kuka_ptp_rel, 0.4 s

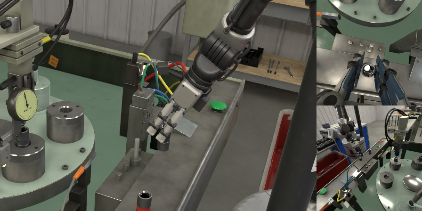R joints -2 20 130 59 20 83, 463 87 116, 32 30 -90, 69 -72 0, 30. Torso joints 194. Camera -379 555 670, 78 -42 -46, -42 -90 11

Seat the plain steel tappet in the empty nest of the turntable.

PTP_REL {A1 -5.78, A2 5.12, A3 -16.05, A4 -18.73, A5 4.94, A6 26.23}
GRIP(0.4)
